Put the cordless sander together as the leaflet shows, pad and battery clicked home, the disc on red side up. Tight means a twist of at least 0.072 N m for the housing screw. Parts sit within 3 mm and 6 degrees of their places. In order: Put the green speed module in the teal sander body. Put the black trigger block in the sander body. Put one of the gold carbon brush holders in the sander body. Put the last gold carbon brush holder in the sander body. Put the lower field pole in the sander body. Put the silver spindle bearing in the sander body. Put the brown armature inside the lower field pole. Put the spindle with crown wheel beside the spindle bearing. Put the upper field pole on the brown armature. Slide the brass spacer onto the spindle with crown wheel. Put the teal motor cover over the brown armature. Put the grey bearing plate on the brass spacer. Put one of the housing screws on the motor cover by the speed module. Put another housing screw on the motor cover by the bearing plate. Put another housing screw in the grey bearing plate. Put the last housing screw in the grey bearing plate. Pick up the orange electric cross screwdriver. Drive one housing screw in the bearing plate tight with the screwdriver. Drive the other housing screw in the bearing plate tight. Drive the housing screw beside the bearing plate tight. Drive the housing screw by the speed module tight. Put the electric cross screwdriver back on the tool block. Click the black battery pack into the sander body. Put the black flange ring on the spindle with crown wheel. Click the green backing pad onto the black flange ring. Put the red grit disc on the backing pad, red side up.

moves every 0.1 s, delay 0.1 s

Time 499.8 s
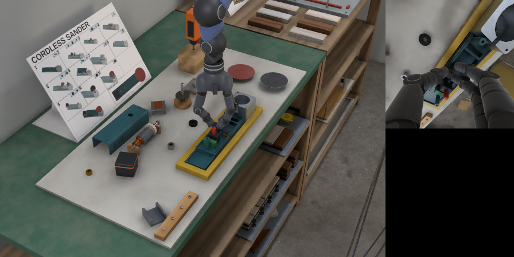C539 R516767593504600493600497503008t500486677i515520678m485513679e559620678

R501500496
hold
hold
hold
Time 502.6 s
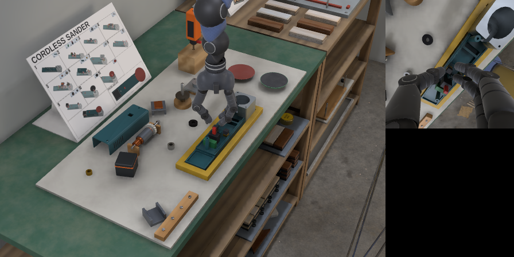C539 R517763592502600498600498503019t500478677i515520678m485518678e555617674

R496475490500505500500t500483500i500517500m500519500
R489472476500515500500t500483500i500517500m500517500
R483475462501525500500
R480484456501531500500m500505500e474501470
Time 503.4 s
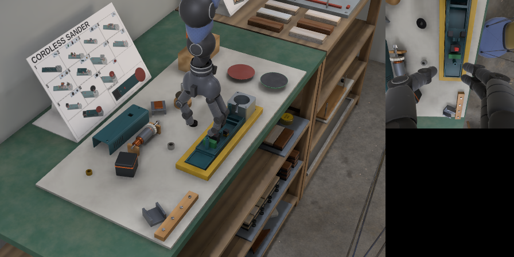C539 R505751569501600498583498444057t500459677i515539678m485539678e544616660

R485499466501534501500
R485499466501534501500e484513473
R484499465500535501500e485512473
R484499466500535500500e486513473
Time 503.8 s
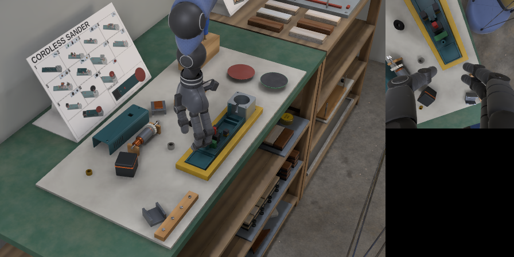C539 R497751553500600498540499408057t500459677i515539678m485539678e535622646

R485499466500535500500e487515473
R484498467501534500500e487514471
R485499466501534500500e488514471
R485499466500534501500e486503467
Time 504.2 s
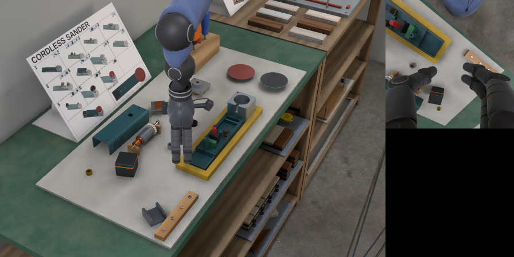C539 R491751541500600499497499400057t500459677i515539678m485539678e531626636

R484498465500534501500e485496463
R483498464500534500500e487501464
R482500462500535500500e488510461
R481503459500535500500e487503455
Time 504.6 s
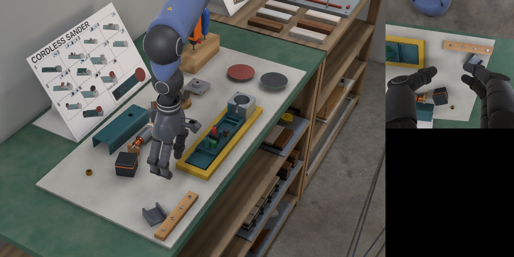C539 R484751527501600500450500414057t500459677i515539678m485539678e525627622

R479507458500533501500e488504452
R481521461500527501500
R485535468500521501500
R492535481500512501500
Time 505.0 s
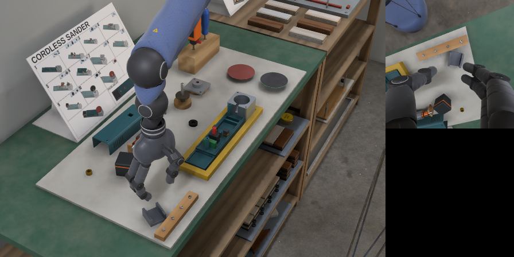C539 R475757511501600500418501443057t500459677i515539678m485539678e520631603

R498527492500505501500
R501513499
R502505500
hold
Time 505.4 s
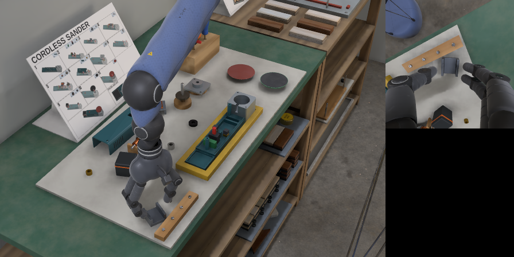C539 R474767507501600500414501449057t500459677i515539678m485539678e521640596

hold
R501504499
R501508499
R501511499e501506496
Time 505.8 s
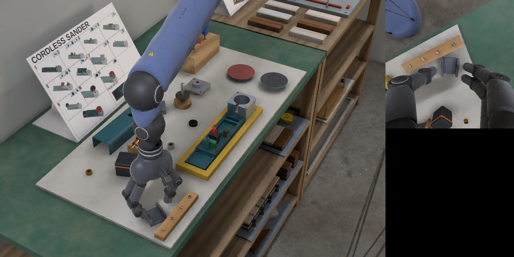C539 R474769507500600500414500449057t500459677i515539678m485539678e521642596

R500510499e501505496
R501509500e500506494
R501507499
R501505499
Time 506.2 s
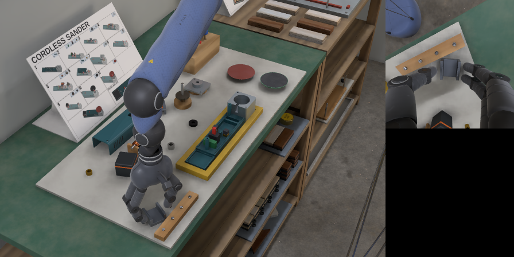C539 R474773508500600500414500449057t500459677i515539678m485539678e521643595

R501504499
hold
hold
R501499499
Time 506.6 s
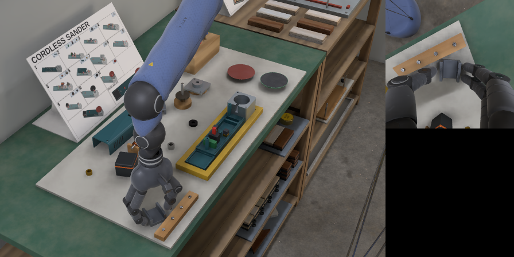C539 R474774507500600500414500449057t500459677i515539678m485539678e521644594

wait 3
Rt500505500i500495500m500495500
hold
Rt500505500i500495500m500495500
Rt500505500i500495500m500495500
Rt500505500i500495500m500495500
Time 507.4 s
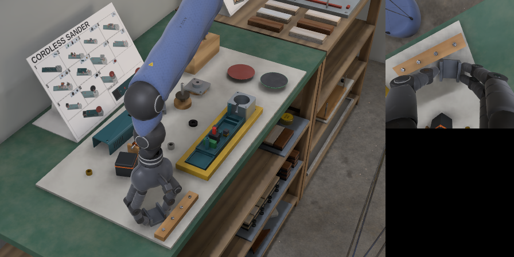C539 R474774507500600500414500449046t500465677i515534678m485534678e521644594

Rt500501500i500499500m500499500
Rt500510497i500494498m500494498
Rt500519494i500486496m500486496
Rt500526490i500481494m500481494
Rt500525491
Ri500480495m500480495
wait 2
R501497499
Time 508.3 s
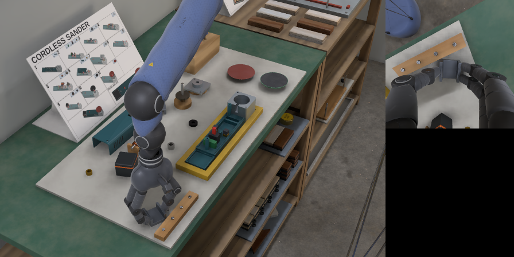C539 R474774507500600500414500449042t500468676i515532678m485532678e521644594

R501495499
R501493499
R501492499
R501493499
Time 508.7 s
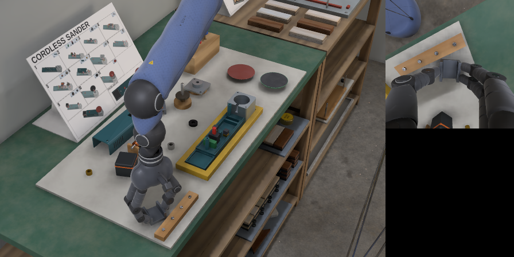C539 R474773508500600500414500449042t500468676i515532678m485532678e521643595

hold
hold
hold
R501485499
R503470501500499500500
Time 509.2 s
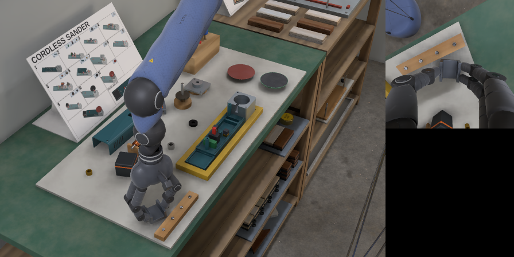C539 R474772508500600500414500449042t500468676i515532678m485532678e521643595

R507456509500495500500e497472516
R513454520501491499500
R520461533502483499500
R526475543502476499500
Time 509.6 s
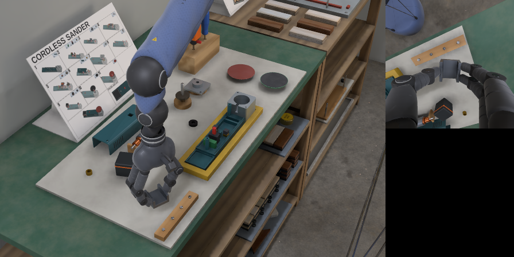C539 R476757512500600500417500444042t500468676i515532678m485532678e520632603

R529488547502471499500e509478543
R530495548503468500500e511481542
R530499546503467500500e511484537
R528499545503467500500e513483538
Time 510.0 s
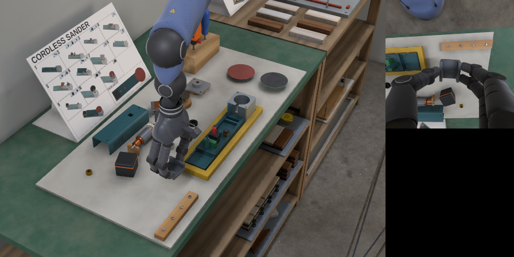C539 R487751530499600503445501416042t500468676i515532678m485532678e524623620

R526498542503467500500e513485534
R526498541503467500500e514485536
R527499540502467500500e517487537
R526499541502467501500e519486538
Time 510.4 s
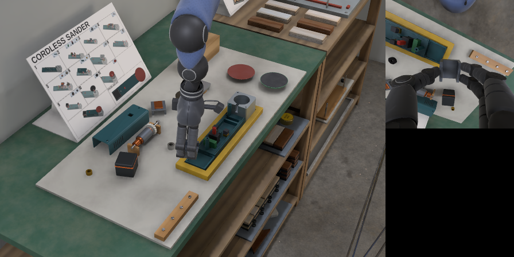C539 R500751551495600505496505400042t500468676i515532678m485532678e532614640

R526498541502467502500e522486540
R527499542502467502500e526489543
R528499544501467501500e532491548
R529498546501467501500e537490551
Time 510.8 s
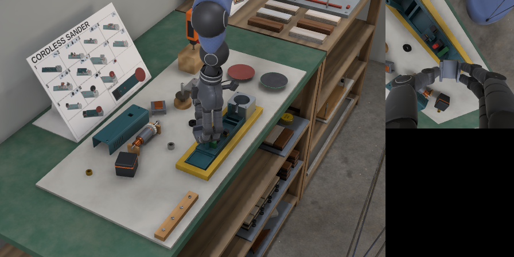C539 R510751569490599504542508410042t500468676i515532678m485532678e542609658

R530499547501468502500e541493551
R530502547501470502500e546497553
R528515544500475501500e544508547
R523525537500481501500
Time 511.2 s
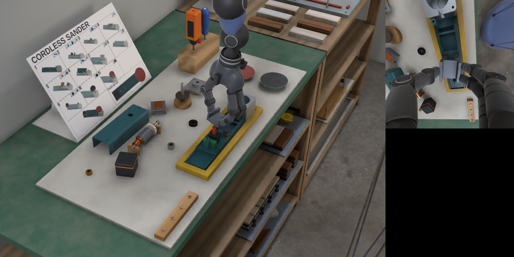C539 R522752589487599499577510437042t500468676i515532678m485532678e560607678

R516531523500488501500
R505521508
R501512500
R501503498e511519509
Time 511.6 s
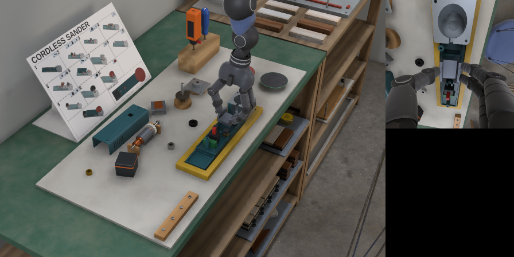C539 R527763597486599497585511449042t500468676i515532678m485532678e566613684

Re511517509
hold
hold
R500499498
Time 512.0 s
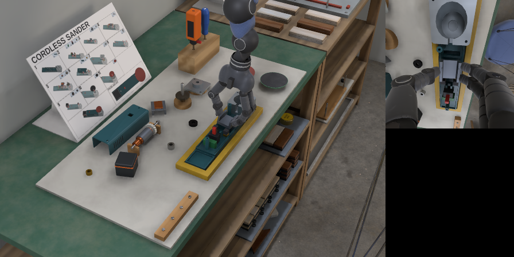C539 R527764597486599497585511449042t500468676i515532678m485532678e568618686

R500501498e504507502
R500502498e508513507
R501502499e510515508
R501502499e509514507
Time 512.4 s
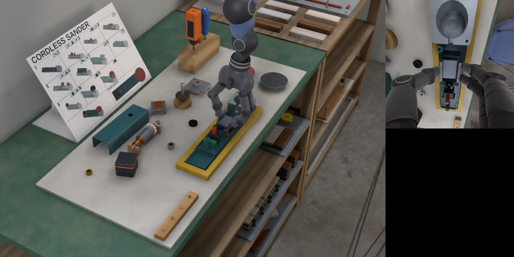C539 R527765597486599497585511449042t500468676i515532678m485532678e569620686

R501500499e506509504
R501501499e503503503
R502500499
R503499499
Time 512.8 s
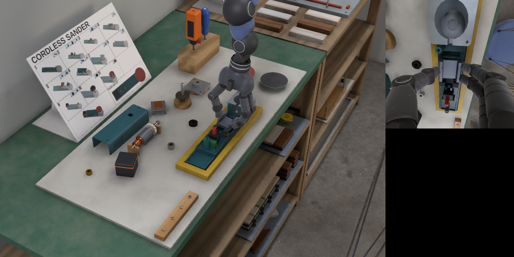C539 R527766597486599497585511449042t500468676i515532678m485532678e570624687

R504499499
Rt500524493i500480494m500479494
R501500499500500498500
R500501499501500496500
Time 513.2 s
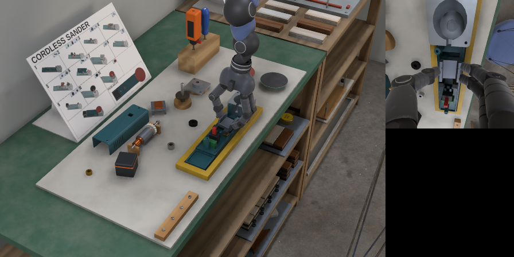C539 R527766597486599497585511449042t500468676i515532678m485532678e571624687

R498502498502500494500
R497503498502500493500
R497503498502500493500
R497502498502500494500
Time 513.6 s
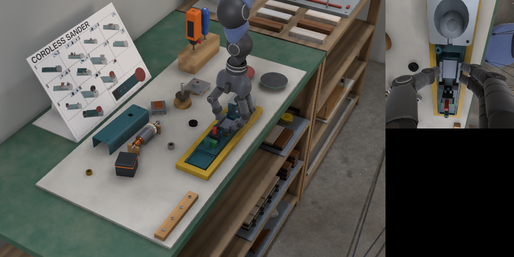C539 R527768597493600499586505449042t500467676i515532678m485532678e566624684

R498501499501500496500
hold
hold
hold
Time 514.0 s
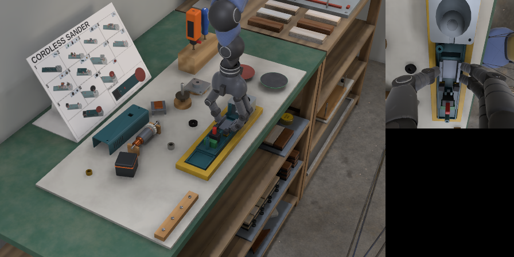C539 R526769597500600499586500449042t500467677i515532678m485532678e563624681

R500500499t500513496i500490497m500490497
Rt500499500i500499500m500499500
Rt500498500i500501500m500501500
Rt500498500i500503500m500503500
Rt500497500i500504500m500504500
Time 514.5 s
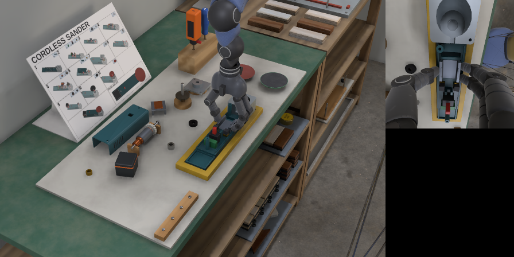C539 R526769597500600500586500449046t500465677i515533678m485533678e563624681

Rt500496500i500505500m500505500
Ri500505500m500504500
Rm500504500
Ri500501500m500501500
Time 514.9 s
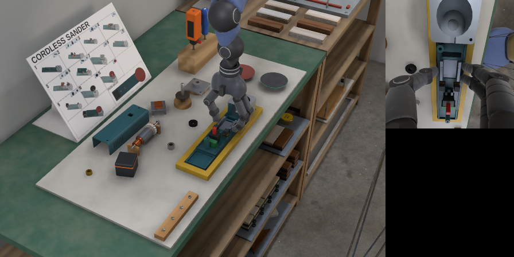C539 R526769597500600500586500449053t500461677i515538678m485538678e563624681

hold
Rm500499500
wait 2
R501495499
R501492499
R501487499
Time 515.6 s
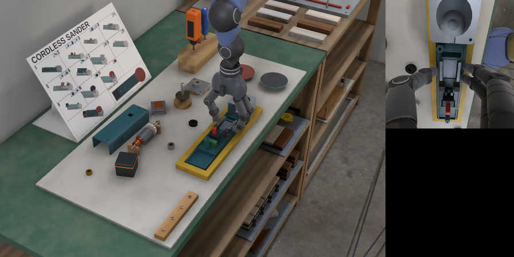C539 R526769597499600500586500449055t500461677i515539678m485538678e563624681

R501484498
R501488498
hold
R501498499
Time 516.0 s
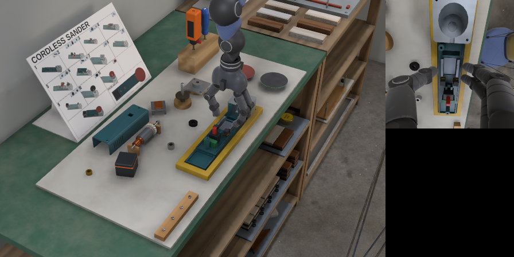C539 R526764597499600500586501449055t500461677i515539678m485538678e563621682

hold
R500497499t500504500i500496500m500496500
R498487498t500512500i500489500m500488500e499490499
R493476496500498500500t500512500i500489500e496484499
R480471490500494500500t500505500i500489500m500490500
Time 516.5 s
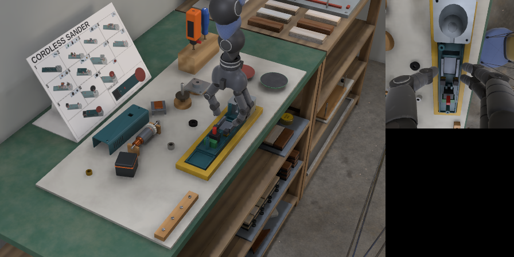C539 R526762597499600500586500449047t500465677i515535678m485534678e563620681

R466474484500489500500t500504500i500496500m500495500
R455481479500485500500t500501500i500501500m500501500
R452491479501482499500t500509498i500497499m500496499e471491470
R451497479501481499500t500501500i500498500m500499500e470495467
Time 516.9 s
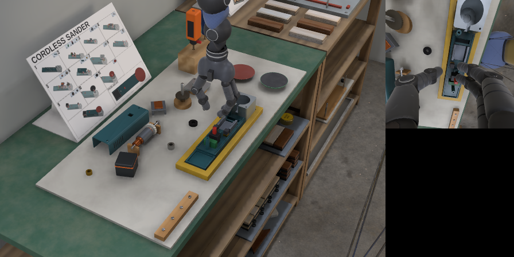C539 R513752592499600499592500462030t500473677i515527678m485525678e557613675

R450499478500480500500t500506498i500495499m500494499e471495466
R453507479500482501500t500497501i500499501m500500501
R457516482500485501500
R467531486501489501500t500497501
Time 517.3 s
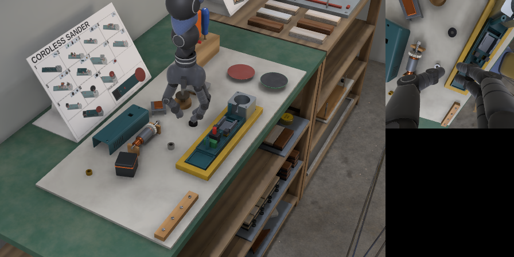C539 R492753583501600500599499488023t500477676i515523677m485522677e544611660

R477539490500493501500m500501500
R490537495
R497526498
R501512499
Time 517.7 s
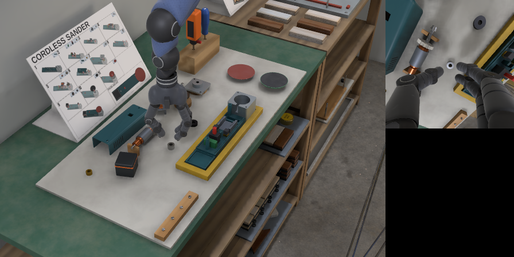C539 R481769579502600500600498500027t500475677i515524678m485524678e537622650

R502503499
hold
hold
R501505499
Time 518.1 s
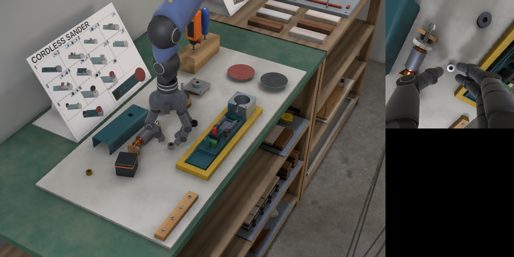C539 R482771579501600499600499499027t500475677i515524678m485524678e537623650

R501510499
R501512499
R501509499501500501500
R501506499
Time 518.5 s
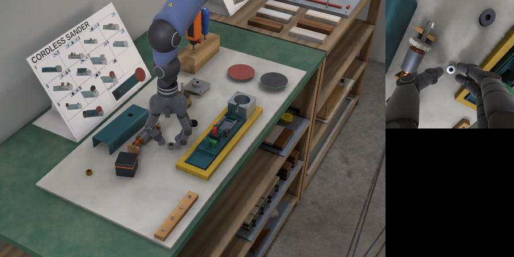C539 R482774579501600499600499499027t500475677i515524678m485524678e537626649

R501503499
R501501499
hold
hold
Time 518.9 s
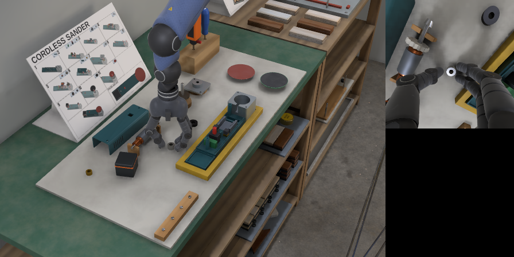C539 R482777579500600500600500499027t500475677i515524678m485524678e537627648

hold
Rt500505500i500495500m500495500
hold
Rt500505500i500495500m500495500
Rt500505500i500494500m500495500
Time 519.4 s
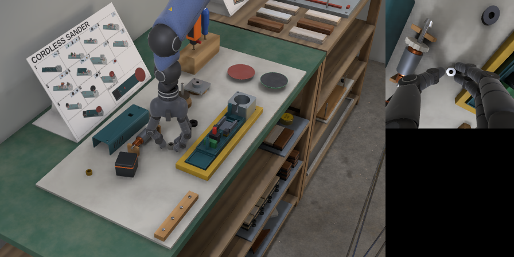C539 R482777579500600500600500499019t500479677i515520678m485520678e537627648

Rt500505500i500495500m500495500
Rt500505500i500494500m500495500
Rt500500499i500499500m500495500
Rt500502499i500498499m500499499
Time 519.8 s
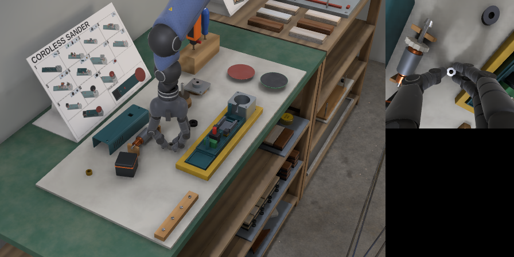C539 R482777579500600500600500499010t500483677i515516679m485516679e537627648

Rt500505498i500496498m500497498
Rt500507498
Rt500505498m500498499
Rt500504499
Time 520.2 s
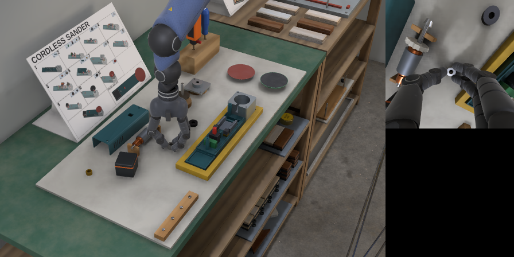C539 R482777579500600500600500499009t500483676i515516678m485515678e537627648

hold
hold
R501497499
R501495499
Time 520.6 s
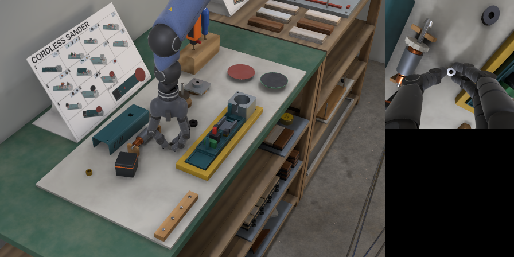C539 R482777579500600500600500499010t500483677i515516678m485515678e537627648

R501493499t500505498m500497499
R501492499
R501494499i500496498
R501496499
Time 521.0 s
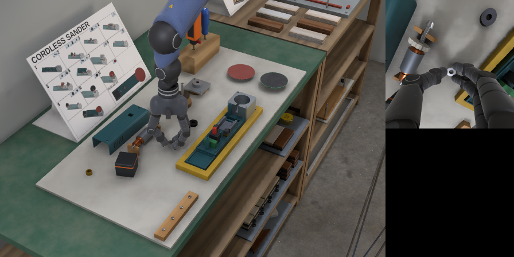C539 R482774579500600500600500499009t500483676i515516678m485515678e537626649

Ri500495498
hold
R501497499
R501486499
R503472501
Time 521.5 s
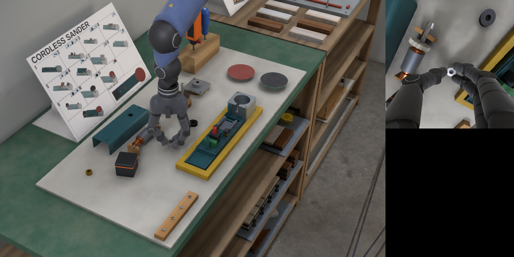C539 R482774579500600500600500499009t500483676i515516678m485515678e537625650

R510458505t500505498m500496499e507473514
R520454512
R532461521
R542477527
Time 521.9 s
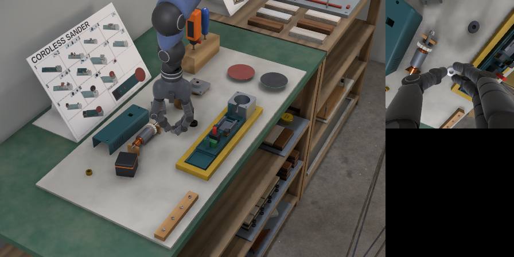C539 R485759582499600500600501499009t500484676i515516678m485515678e541615656

R546488532
R548496533
R550499533e534495536
R549499532
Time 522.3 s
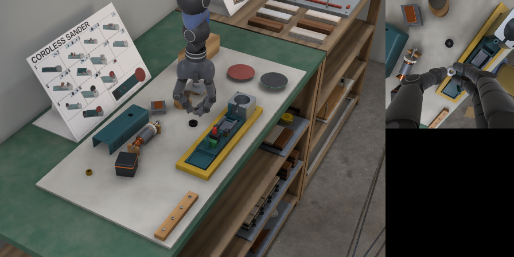C539 R503753595499600500600501499009t500484676i515516678m485515678e554611672

R549498532
R548497531
R550502532501500499500
R546505530
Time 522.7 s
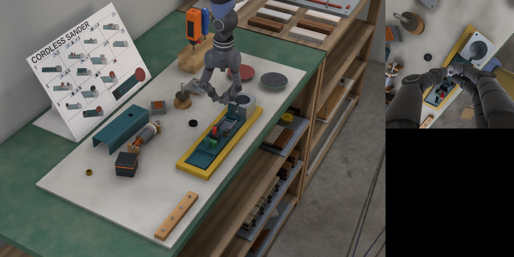C539 R523753608499600500600501499009t500484676i515516678m485515678e570609687

R533509522e533513523
R519511512e524520516
R507508503e512516509
R502502500
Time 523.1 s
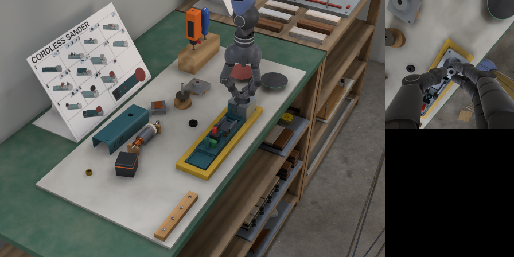C539 R537757618499600501600501500009t500484676i515516678m485515678e584614697

hold
hold
hold
hold
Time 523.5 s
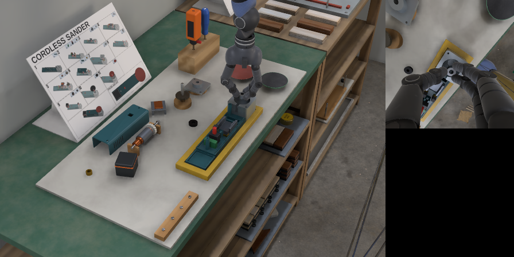C539 R538758619500600501600500499009t500484676i515516678m485515678e585615698

R501501499
R500504498
R500504498
R501502499
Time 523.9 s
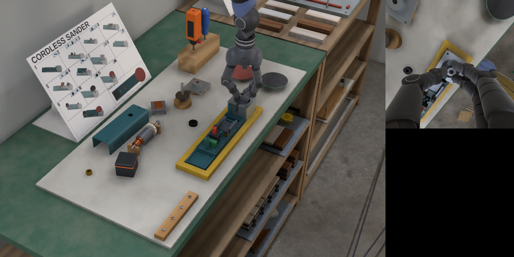C539 R538759619500600501600500499009t500484676i515516678m485515678e584616697

R501501499
hold
hold
hold
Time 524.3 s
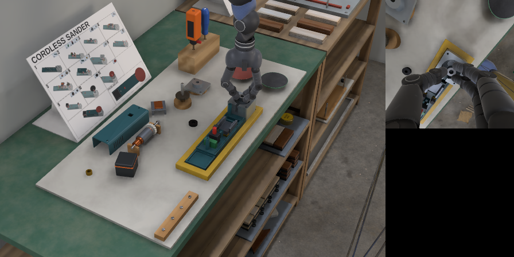C539 R538760619500600501600500499009t500484676i515516678m485515678e584617697

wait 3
Rt500503499i500498499m500498499
Rt500501500i500499500m500499500
Rt500498500i500502500m500502500
Rt500497500i500503500m500503500
Rt500496500i500504500m500504500
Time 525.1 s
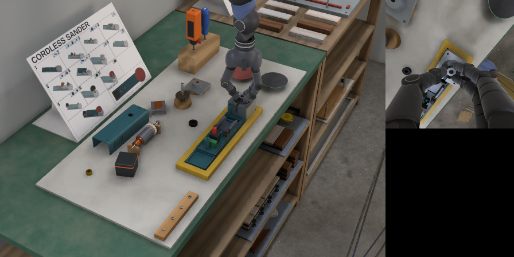C539 R538760619500600501600500499012t500482677i515517678m485516678e584617697

Rt500495500i500505500m500506500
hold
Ri500502500m500503500
hold
